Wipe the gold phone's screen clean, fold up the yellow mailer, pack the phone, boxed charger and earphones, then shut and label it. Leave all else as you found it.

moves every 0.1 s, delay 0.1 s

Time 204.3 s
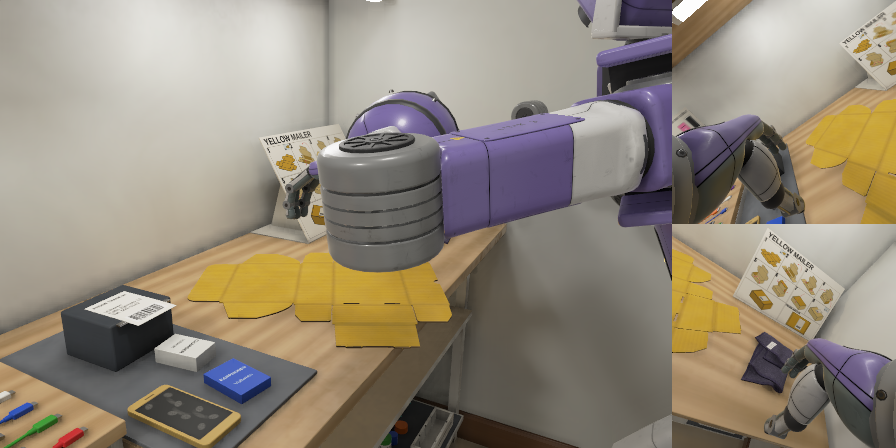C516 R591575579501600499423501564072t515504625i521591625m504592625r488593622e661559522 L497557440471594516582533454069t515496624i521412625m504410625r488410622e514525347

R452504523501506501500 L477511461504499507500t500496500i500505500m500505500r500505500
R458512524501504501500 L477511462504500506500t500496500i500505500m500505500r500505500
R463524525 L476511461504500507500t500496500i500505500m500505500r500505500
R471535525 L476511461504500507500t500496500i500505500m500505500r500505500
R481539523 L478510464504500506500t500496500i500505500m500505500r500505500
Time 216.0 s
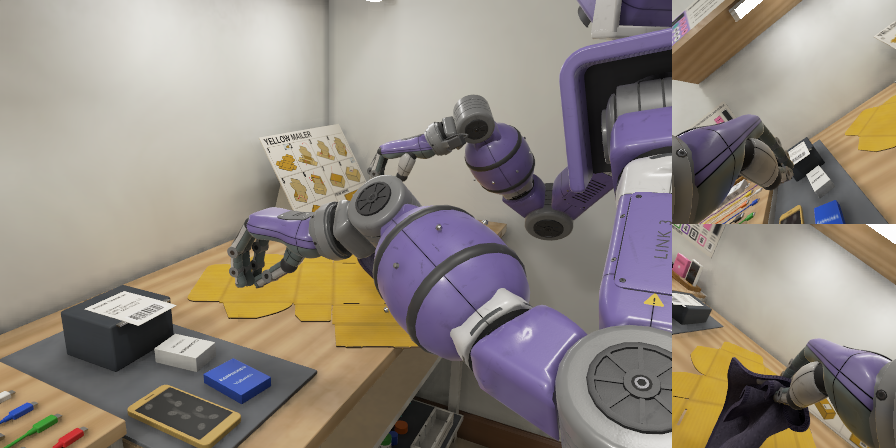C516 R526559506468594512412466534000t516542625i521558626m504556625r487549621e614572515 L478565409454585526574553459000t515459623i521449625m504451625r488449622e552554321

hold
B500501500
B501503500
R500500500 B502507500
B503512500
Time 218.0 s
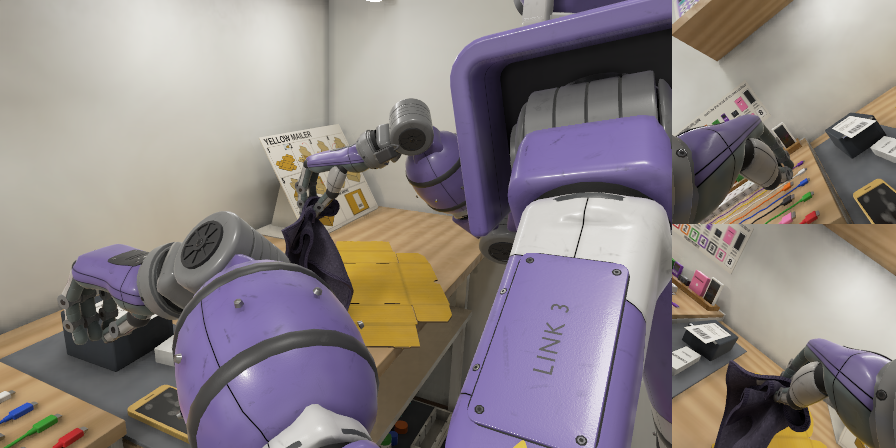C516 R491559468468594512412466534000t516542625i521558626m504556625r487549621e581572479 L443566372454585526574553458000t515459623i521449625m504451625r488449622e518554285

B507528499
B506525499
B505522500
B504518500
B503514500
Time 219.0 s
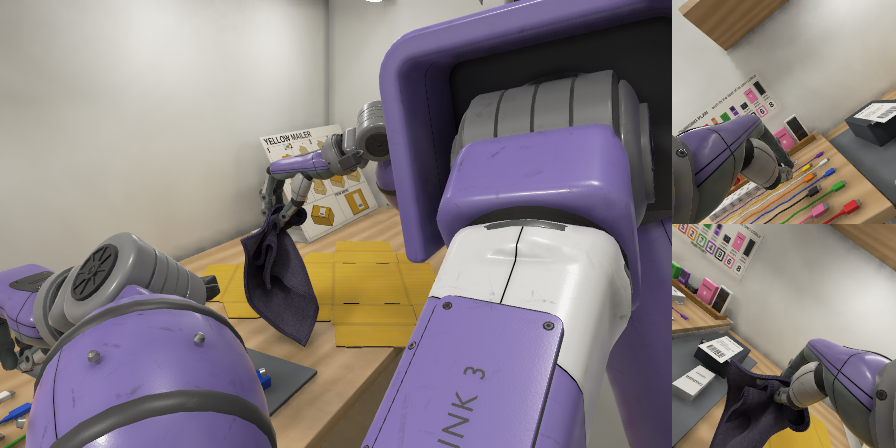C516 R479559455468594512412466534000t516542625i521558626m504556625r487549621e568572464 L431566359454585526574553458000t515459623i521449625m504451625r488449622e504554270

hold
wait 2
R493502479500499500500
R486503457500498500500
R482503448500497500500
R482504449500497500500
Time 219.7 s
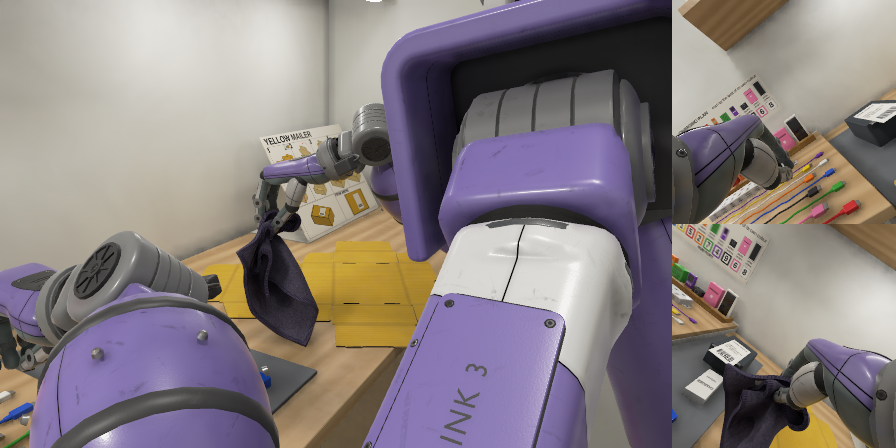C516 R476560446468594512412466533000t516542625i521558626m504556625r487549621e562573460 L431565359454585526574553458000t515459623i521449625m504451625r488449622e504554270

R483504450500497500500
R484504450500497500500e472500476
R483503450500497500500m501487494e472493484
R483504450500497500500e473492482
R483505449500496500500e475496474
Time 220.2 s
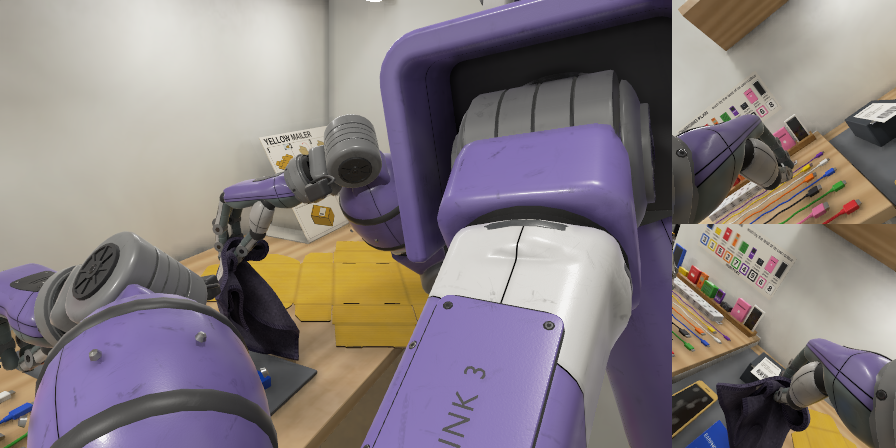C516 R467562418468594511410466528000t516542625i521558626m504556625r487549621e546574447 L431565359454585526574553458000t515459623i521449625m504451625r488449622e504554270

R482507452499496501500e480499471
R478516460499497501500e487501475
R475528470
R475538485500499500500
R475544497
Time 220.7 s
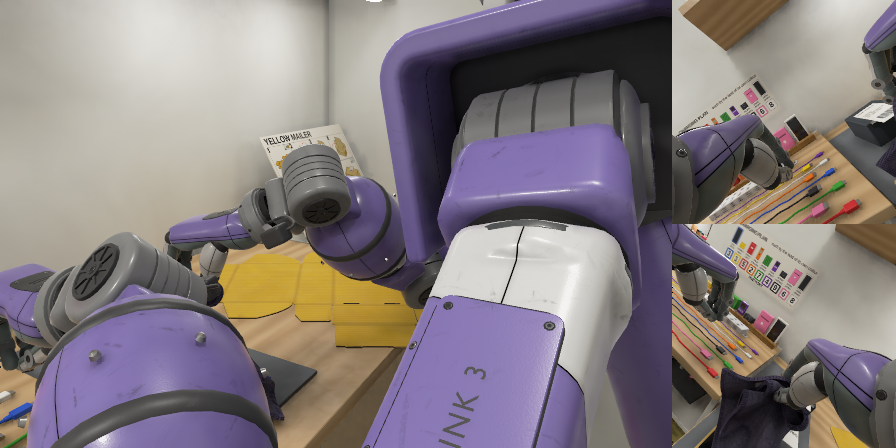C516 R456570395467594509409466524000t517542625i521558626m503556626r487549621e536573433 L431566359454585526574553458000t515459623i521449625m504451625r488449622e504554270

R480540503
R486534505e507504502
R491529504e506504503
R494526504e507505502
R496524503e507505500
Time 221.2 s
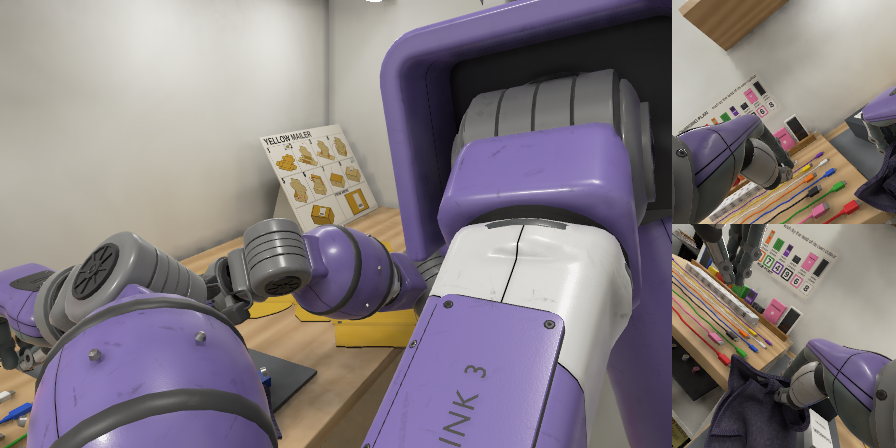C516 R446590394467594509409466523000t517542625i521558626m503556626r487549621e539576432 L431566359454585526574553458000t515459623i521449625m504451625r488449622e504554270

R497522503e506504500
R499515502e504503500
Re502501500
hold
hold
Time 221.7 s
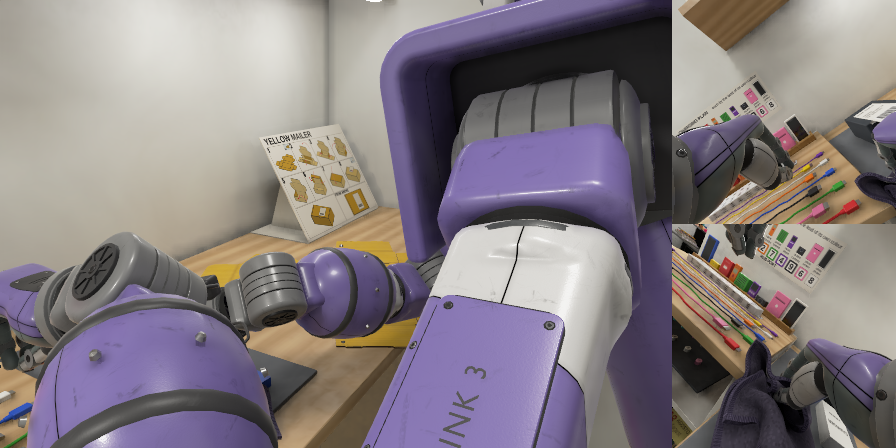C516 R445598395467594509409466523000t517542625i521558626m503556626r487549621e542577432 L431565359454585526574553458000t515459623i521449625m504451625r488449622e504554270

R500502493
R503503485
R515502481
R527501481
R533502481e515511496
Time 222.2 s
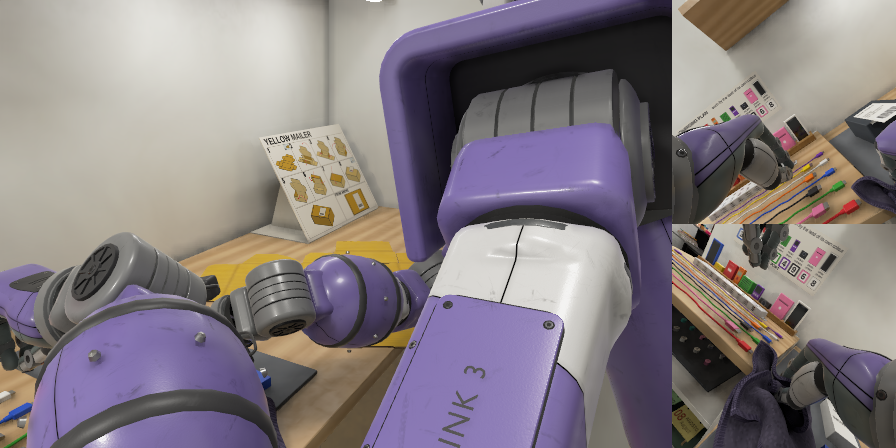C516 R449598389467594509409466523000t517542625i521558626m503556626r487549621e542579429 L431566359454585526574553458000t515459623i521449625m504451625r488449622e504554270

R533502481e515510496
R534501481e516510494
R530501485e515508495
R514502499e508503502
R494502514e499498509
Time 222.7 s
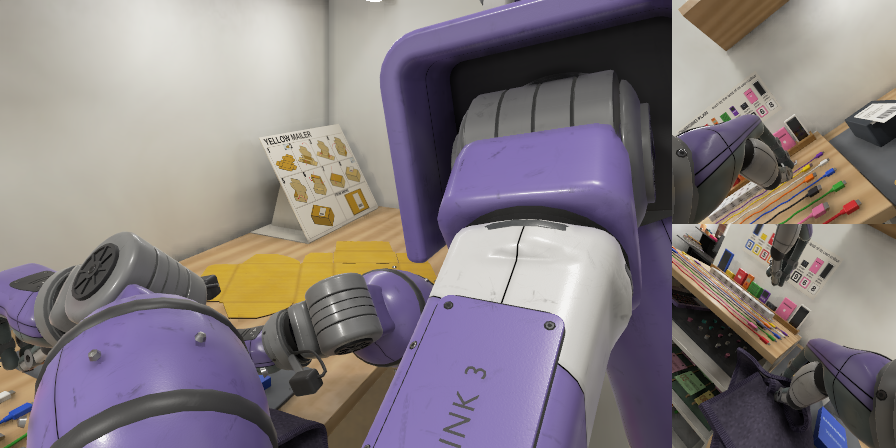C516 R465598381466594508409465523000t517542625i521558626m503556626r487549621e551584426 L431565359454585526574553458000t515459623i521449625m504451625r488449622e504554270

R478502520e491494510
R470501520e486491508
R467501520e484489506
R468501520e485489506
R473501521e488491508
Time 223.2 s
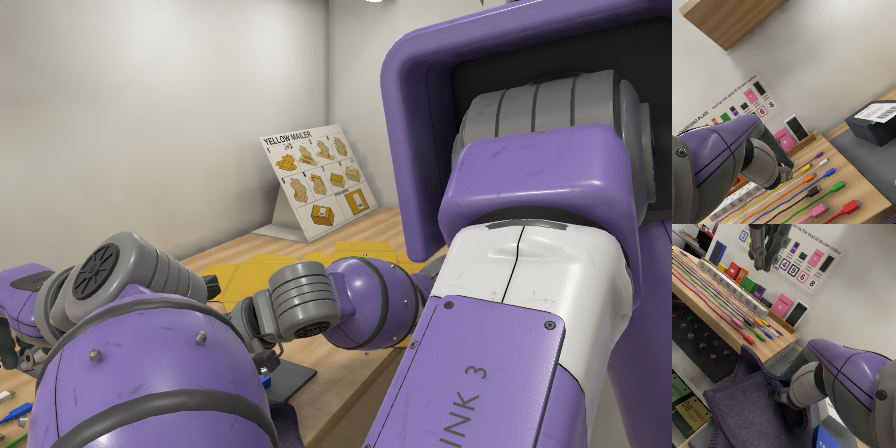C516 R452599391467594509409466523000t517542625i521558626m503556626r487549621e546581430 L431565359454585526574553458000t515459623i521449625m504451625r488449622e504554270

R482501520
R503501507
R522501492
R532502484
R534502482e517510496
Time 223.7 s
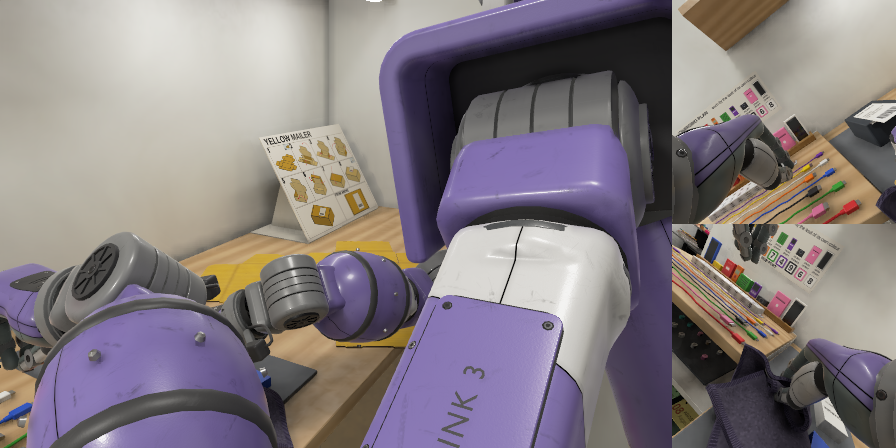C516 R453598394467594509409465523000t517542625i521558626m503556626r487549621e546580433 L431566359454585526574553458000t515459623i521449625m504451625r488449622e504554270

R533501481e515509496
R531502483e515508495
R523502492
R509501504
R490502512
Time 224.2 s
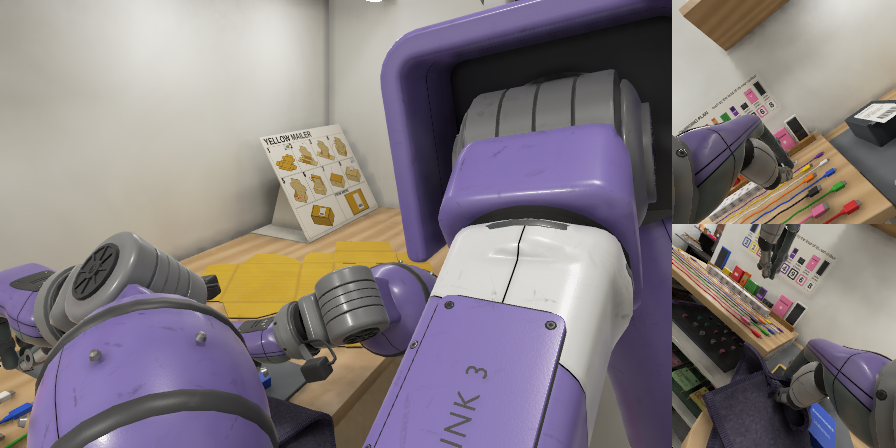C516 R467599387466594509409465523000t517542625i521558626m503556626r487549621e554584431 L431565359454585526574553458000t515459623i521449625m504451625r488449622e504554270

R474501517
R467501519
R467501519e482489507
R467501519e482488508
R469501519e484489505
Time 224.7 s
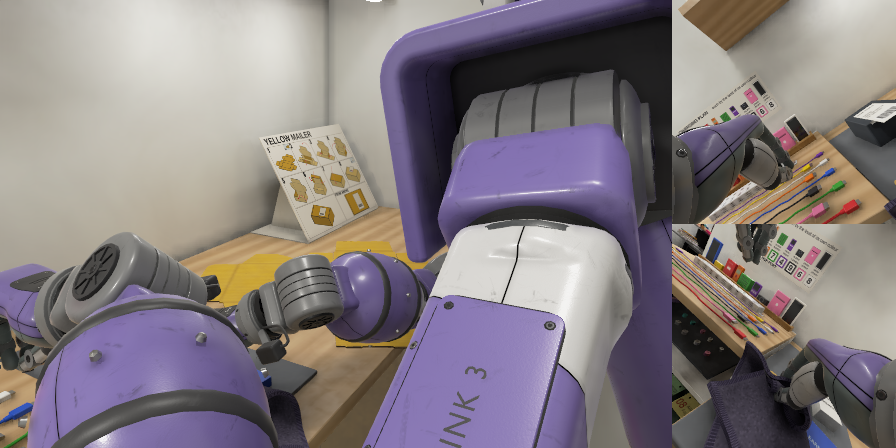C516 R453599396467594509409466523000t517542625i521558626m503556626r487549621e548581434 L431566359454585526574553458000t515459623i521449625m504451625r488449622e504554270

R481501512e491493502
R492501505e497497501
Re499500500
hold
R500498500
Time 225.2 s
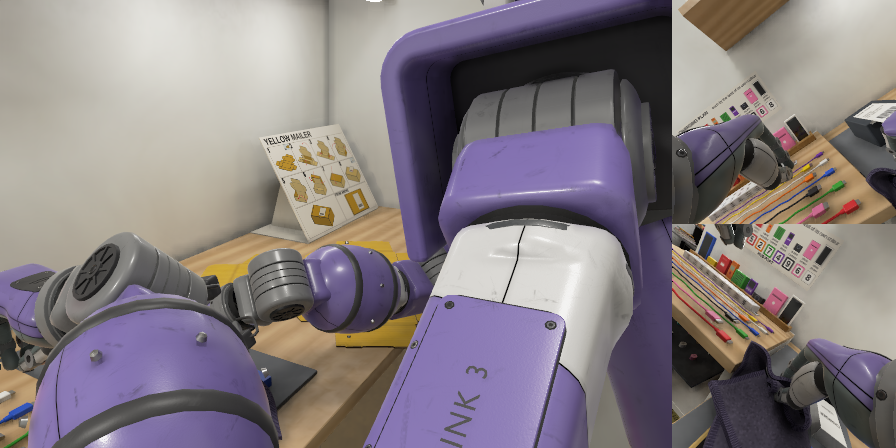C516 R446599400467594509409466523000t517542625i521558626m503556626r487549621e544578435 L431566359454585526574553458000t515459623i521449625m504451625r488449622e504554270

R503481498
R506462496
R507452495e486489501
R507452496e483487501
R508452498e483487501
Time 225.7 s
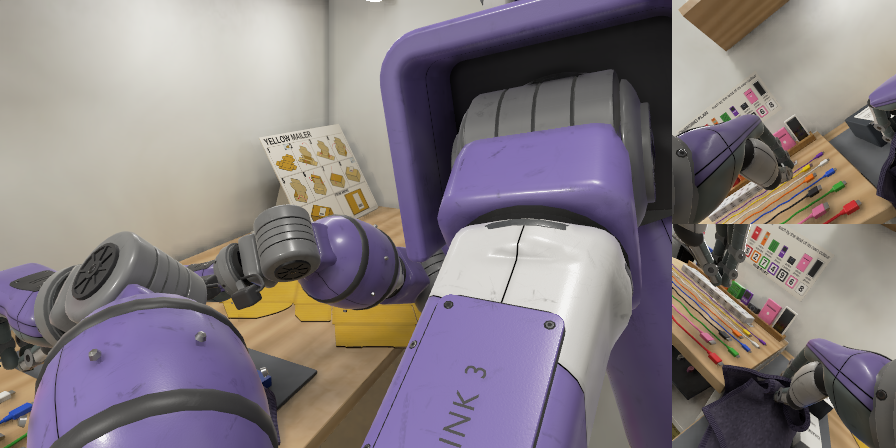C516 R449582398467594509409465523000t517542625i521558626m503556626r487549621e540575435 L431565359454585526574553458000t515459623i521449625m504451625r488449622e504554270

R510454503e485487502
R514463518500502500500e494490511
R519474534500504500500
R521484544500504500500
R521491547500504499500e520497534
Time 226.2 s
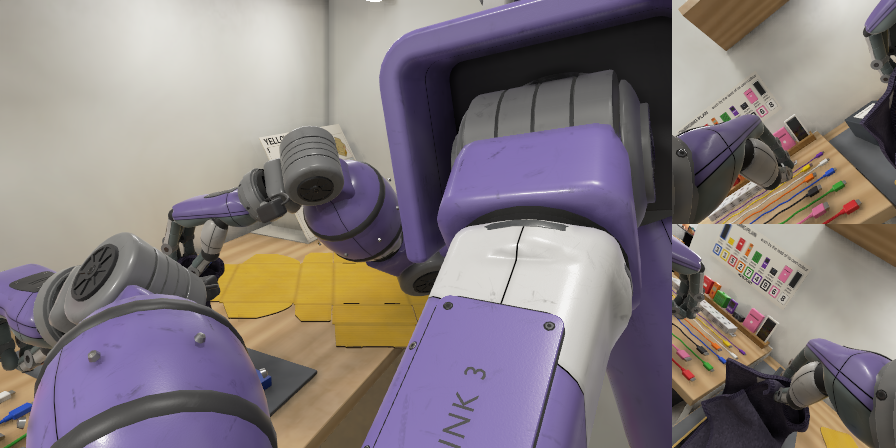C516 R457563408466594509410465526000t516542625i521558626m503556626r487549621e536570440 L431566359454585526574553458000t515459623i521449625m504451625r488449622e504554270

R521495549500504499500e523491542
R521495550500504500500e527491540
R521495549500504500500e530494532
R520495546500504500500e529495526
R513497528
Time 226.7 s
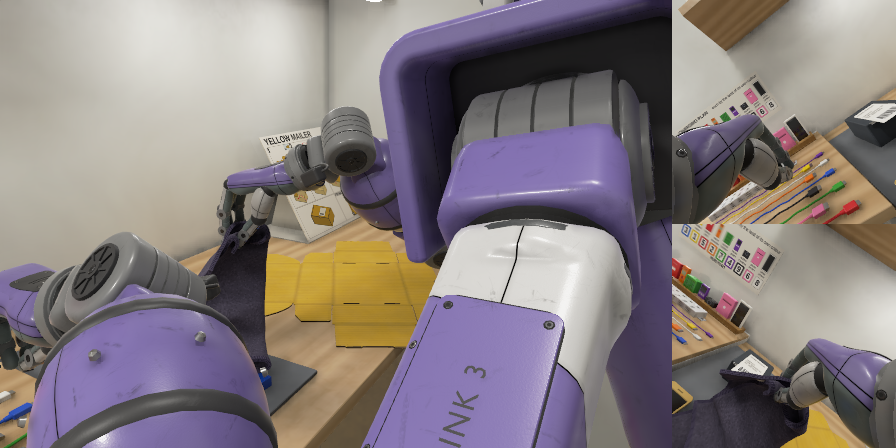C516 R468560435467594512412465533000t516542625i521558626m503556626r487549621e550567460 L431565359454585526574553458000t515459623i521449625m504451625r488449622e504554270

R504499509
R500500501501501499500
hold
hold
hold
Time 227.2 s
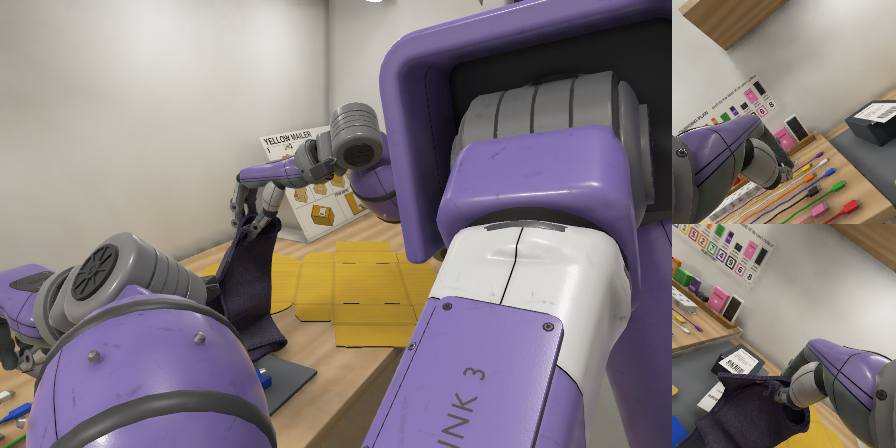C516 R470559440468594513413466534000t516542625i521558626m503556626r487549621e555566464 L431566359454585526574553458000t515459623i521449625m504451625r488449622e504554270

hold
hold
hold
hold
hold
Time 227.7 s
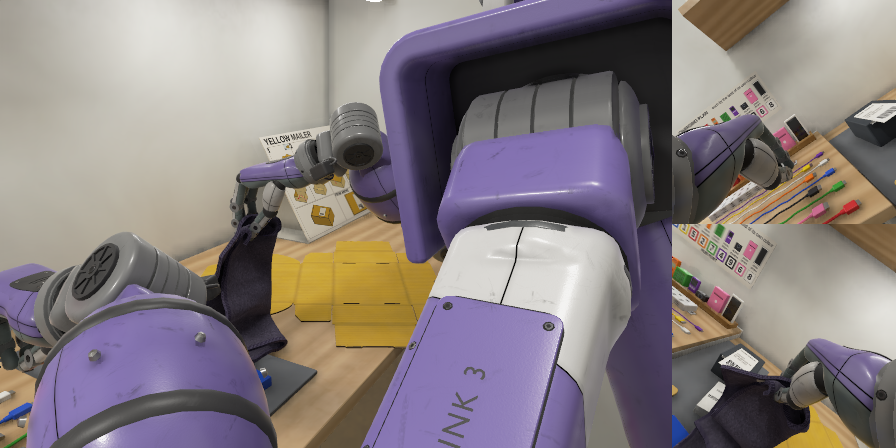C516 R470559440468594513413466534000t516542625i521558626m503556626r487549621e554566464 L431565359454585526574553458000t515459623i521449625m504451625r488449622e504554270

hold
hold
hold
hold
hold
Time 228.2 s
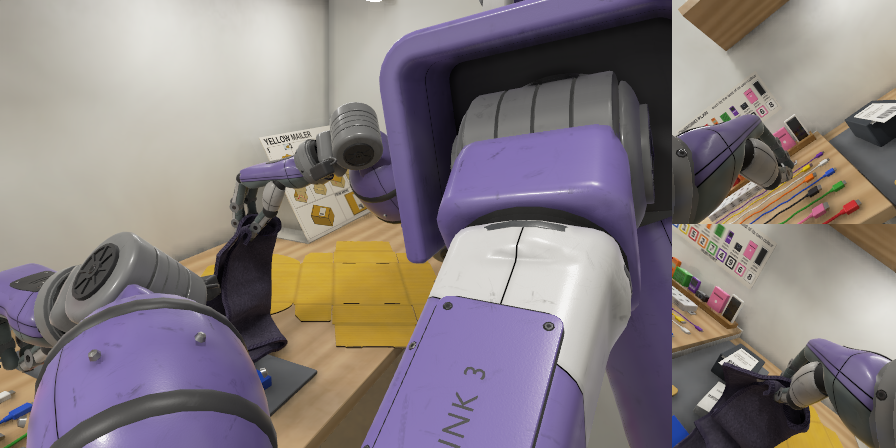C516 R470559440468594513413466534000t516542625i521558626m503556626r487549621e554566464 L431565359454585526574553458000t515459623i521449625m504451625r488449622e504554270

hold
R509492514
R519483528
R523479534
R521481531
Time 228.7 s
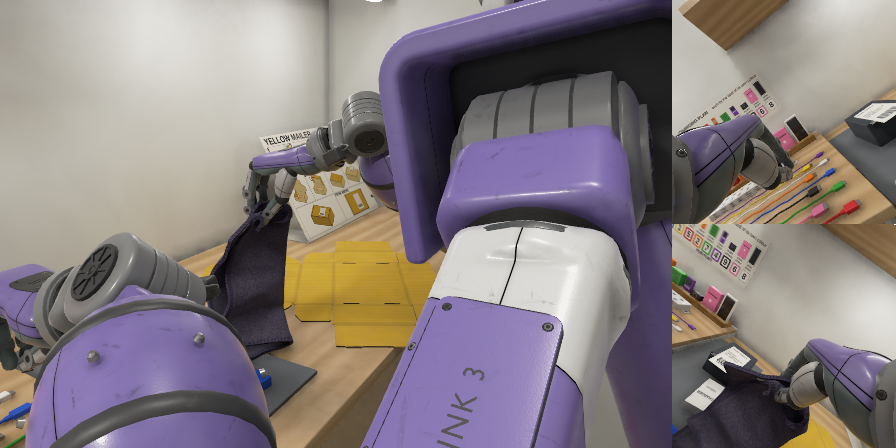C516 R475554447468594513413466534000t516542625i521558626m503556626r487549621e558565468 L431566359454585526574553458000t515459623i521449625m504451625r488449622e504554270

R513489519
hold
hold
hold
hold
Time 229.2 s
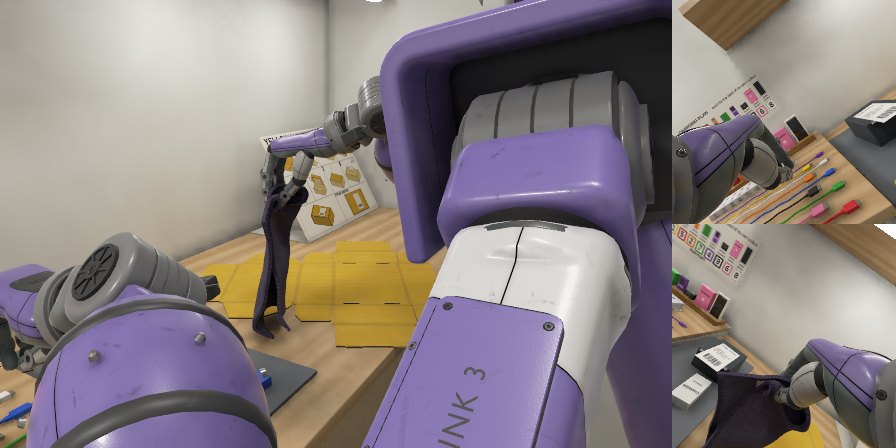C516 R480551454468594513412466534000t516542625i521558626m503556626r487549621e564562473 L431566359454585526574553458000t515459623i521449625m504451625r488449622e504554270

B500499500
B499496500
Li500502499 B499493500
B499489500
B498486500
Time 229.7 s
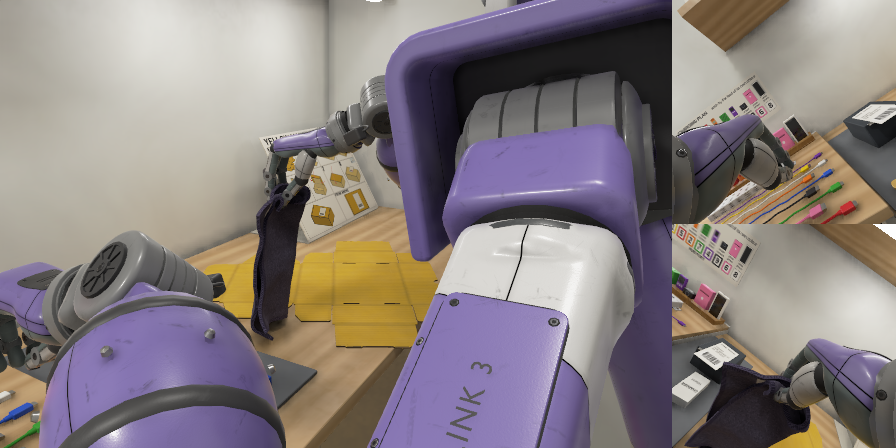C516 R481550456468594513413466534000t516542625i521558626m503556626r487549621e565562474 L432565361454585526574553458000t515459623i521449625m504451625r488449622e505554271

B497483500
B497480500
B497477500
B497474500
B496472500
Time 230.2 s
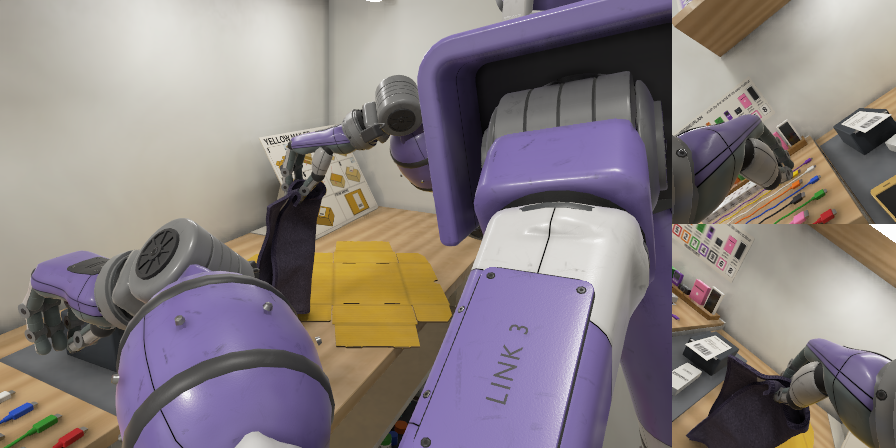C516 R488550464468594513413466534000t516542625i521558626m503556626r487549621e571562482 L438566369454585526574553458000t515459623i521449625m504451625r488449622e511554279

B495470500
B495468500
Li500503500 B495466500
B495464500
Lt501496500i499504499 B495463500
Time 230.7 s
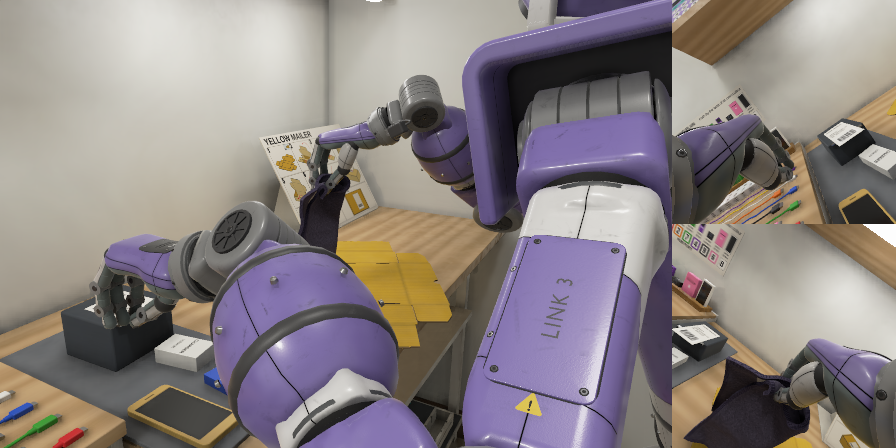C516 R498551478468594513413466534000t516542625i521558626m503556626r487549621e582562495 L449566383454585526574553458000t515459623i522449626m504451625r488449622e522554293

B495463500
B495461500
B495462500
Lt501497499i500503499 B494461500
Lt500498499i500502499 B494462501
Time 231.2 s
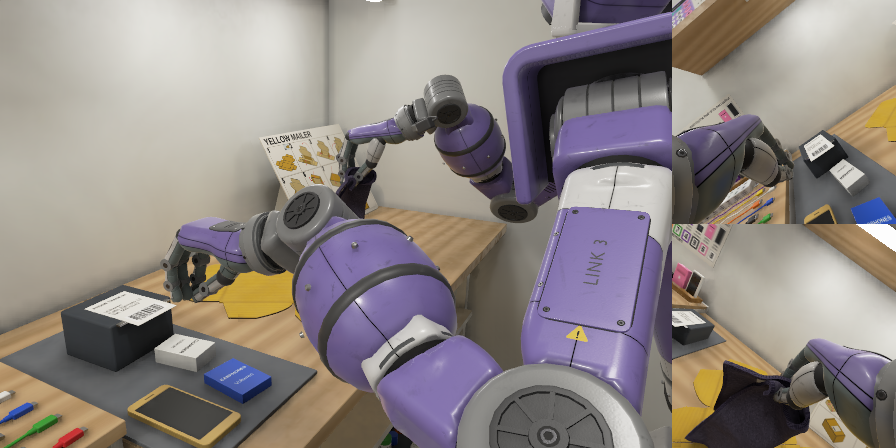C516 R511551495468594513413466534000t516542625i521558626m503556626r487549621e595562512 L462566400454585526574553458000t515459624i521449626m504450625r488449622e534554309

B494462501
B495463500
Lt501497499i500503499 B495463500
B495464500
B495466500
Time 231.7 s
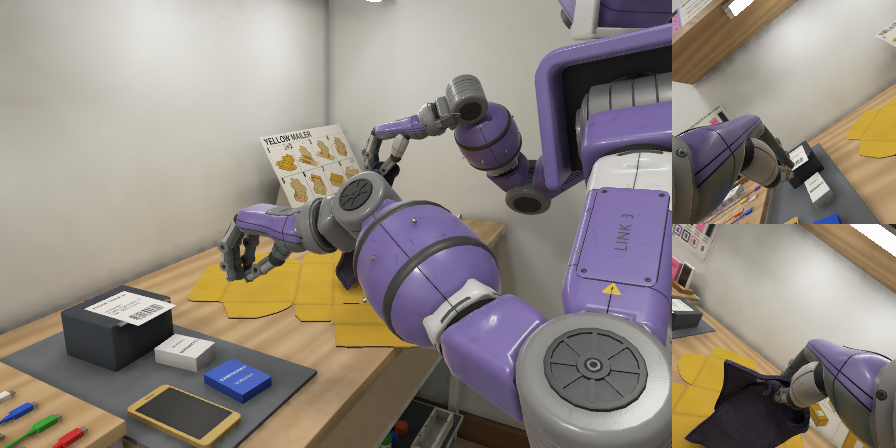C516 R524551511468594513412466534000t516542625i521558626m503556626r487549621e607562528 L475566416454585526574553458000t515459624i521449626m504450625r488449622e548554326

R500499499 Lt501497499 B495468500
B496470500
B496472500
B496474500
B497478500
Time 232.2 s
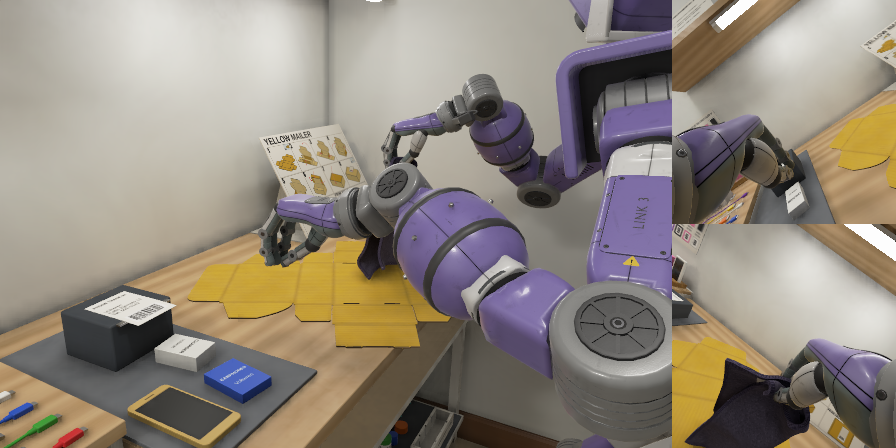C516 R534550525468594513412466534000t516542625i521558626m503556626r487549621e618562542 L485566430454585526574553458000t515459624i522449626m504450625r488449622e558554340

B498481500
B498483500
B498486500
B498489500
B499493500
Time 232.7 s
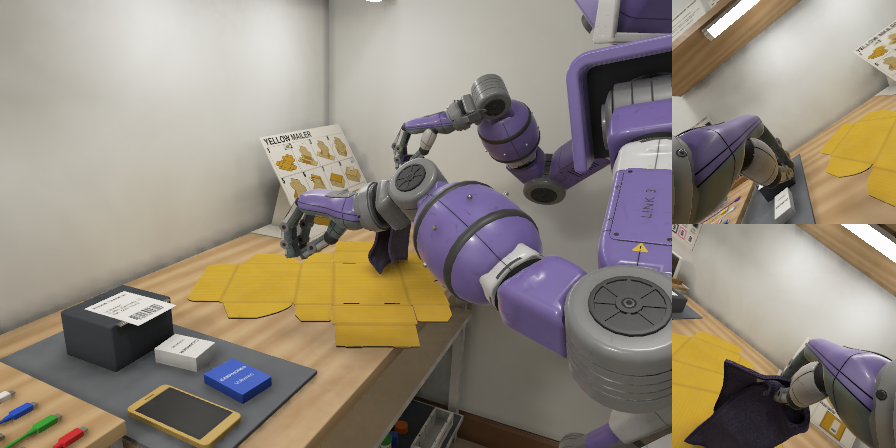C516 R540550532468594513412466534000t516542625i521558626m503556626r487549621e624562551 L491565437454585526574553458000t515459624i522449626m504450625r488449622e564554348

B499496500
hold
hold
hold
hold
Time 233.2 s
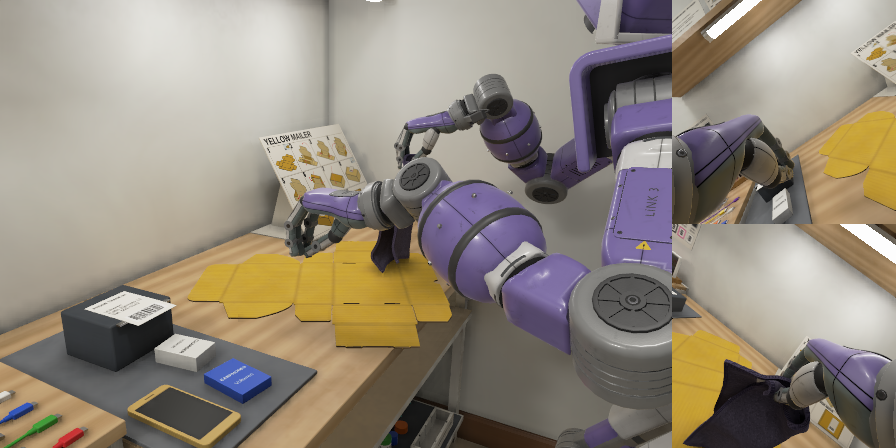C516 R541550533468594513412466534000t516542625i521558626m503556626r487549621e626562552 L492565438454585526574553458000t515459624i522449626m504450625r488449622e566554350

hold
hold
hold
hold
R512500520498502497500
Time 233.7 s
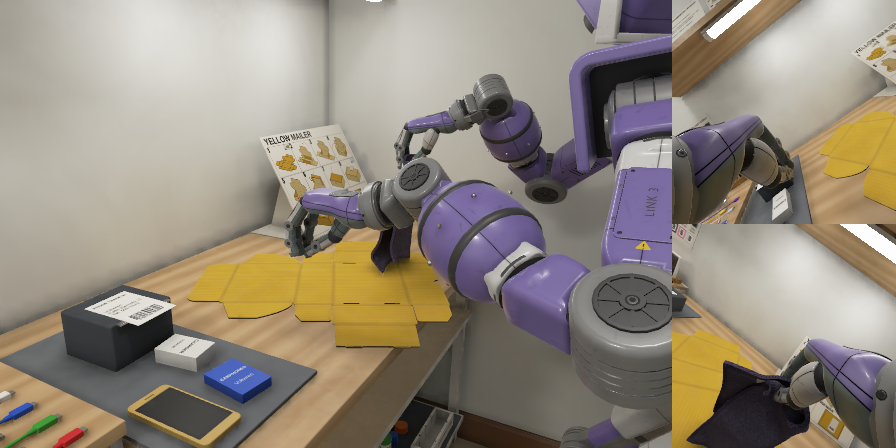C516 R541550533468594513412466534000t516542625i521558626m503556626r487549621e626562552 L492566438454585526574553458000t515459624i522449626m504450625r488449622e566554350

R523501540497505494500
R528501547496506494500
R528501546496506494500
R528501547496506493500
R527501547496506493500
